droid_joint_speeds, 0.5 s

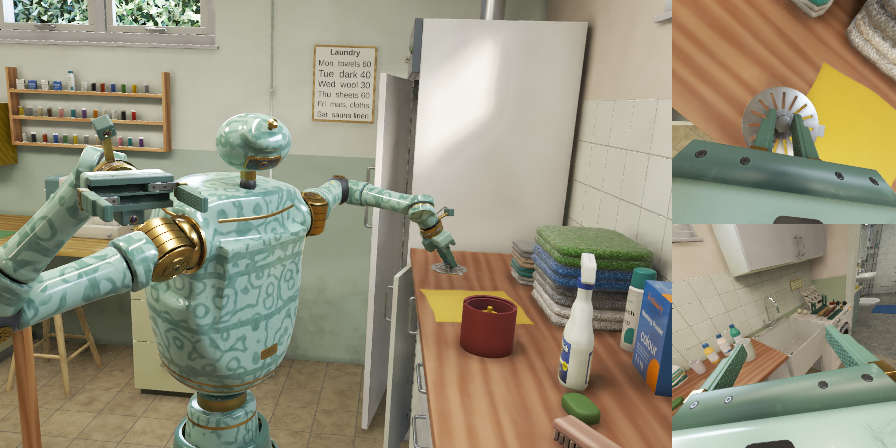R joints -25 73 94 138 -145 92 12, 376 -489 424, 95 -30 -7, -30 -96 1, 110. L joints 89 114 -84 117 -142 81 42, 337 646 88, 32 45 -83, 82 -58 0, 22. Torso joints 286. Base. Camera 928 -932 558, -53 82 -22, 84 55 4

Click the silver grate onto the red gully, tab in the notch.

[0.00, 0.00, 0.00, 0.00, 0.00, 0.00, 0.00, 0.00, 0.00, -0.06, 0.13, 0.10, 0.31, -0.18, -0.50, 0.89, 0.000, 0.000, 0.000, 0.000]
